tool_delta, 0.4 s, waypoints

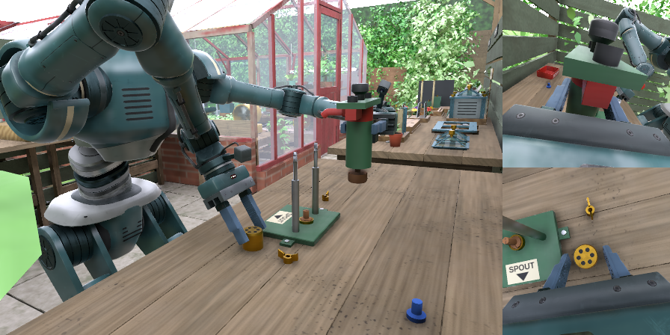R -11 284 647, 44 86 -26, -51 0 -86, 57. L 226 113 769, -52 -1 -85, -85 1 52, 54. Base. Camera 1118, -1 24 97, 100 4 0

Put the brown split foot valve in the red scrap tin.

R518466467500500500471 L504501500500501500490 B500500500
